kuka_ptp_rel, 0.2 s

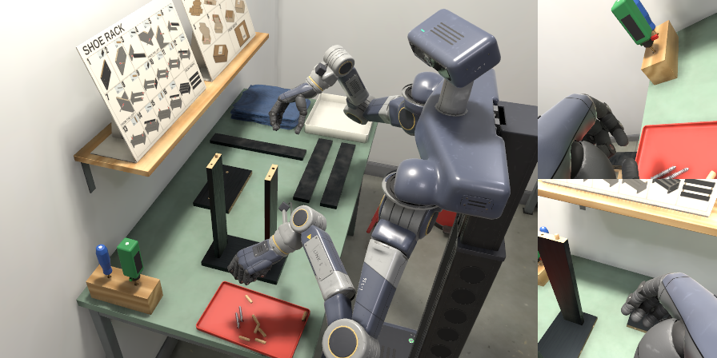R joints 45 69 -42 118 69 -99 64, 443 -117 372, 0 50 -87, 100 -1 -1, 50, tips 15 14 125, 21 79 125, 4 79 126, -12 80 122, -28 82 109. L joints 72 56 -104 126 8 -93 79, 430 266 147, 15 9 -98, -86 -48 -18, 6, tips 18 -32 106, 18 -62 108, 7 -44 74, -10 -40 66, -22 -39 60. Torso joints 612. Base. Camera 138 1000 1093, 24 -75 -62, -95 -31 0

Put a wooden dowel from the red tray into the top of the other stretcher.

R: PTP_REL {A1 -0.02, A2 0.03, A3 0.01, A4 -0.05, A5 0.01, A6 0.00, A7 -0.01}
L: PTP_REL {A1 9.65, A2 -2.97, A3 -7.55, A4 -1.35, A5 -2.72, A6 6.37, A7 5.13}
